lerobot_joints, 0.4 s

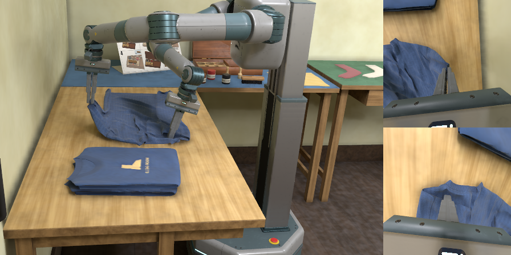R joints 74 -17 -108 94 58 -86 27, 425 224 17, 29 -1 -96, 96 -1 29, 0. L joints 92 22 -105 75 91 -74 -40, 738 136 137, 9 0 -100, 99 -5 9, 4. Torso joints 745. Base. Camera 638 1857 710, -17 -91 -37, -99 16 5
{"right_j1.pos": 74.4, "right_j2.pos": -16.8, "right_j3.pos": -107.6, "right_j4.pos": 94.0, "right_j5.pos": 58.4, "right_j6.pos": -86.3, "right_j7.pos": 27.5, "right_grip.pos": 0, "left_j1.pos": 92.5, "left_j2.pos": 22.2, "left_j3.pos": -104.9, "left_j4.pos": 74.6, "left_j5.pos": 91.5, "left_j6.pos": -73.7, "left_j7.pos": -40.3, "left_grip.pos": 3, "t1.pos": 744.6, "forward.pos": 0.0, "left.pos": 0.0, "turn_left.pos": 0.0}

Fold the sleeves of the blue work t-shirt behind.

{"right_j1.pos": 73.2, "right_j2.pos": -16.3, "right_j3.pos": -106.2, "right_j4.pos": 94.1, "right_j5.pos": 61.2, "right_j6.pos": -85.7, "right_j7.pos": 26.3, "right_grip.pos": 0, "left_j1.pos": 88.8, "left_j2.pos": 19.1, "left_j3.pos": -105.1, "left_j4.pos": 67.8, "left_j5.pos": 87.9, "left_j6.pos": -69.6, "left_j7.pos": -42.5, "left_grip.pos": 4, "t1.pos": 744.4, "forward.pos": 0.2, "left.pos": 0.1, "turn_left.pos": 0.0}
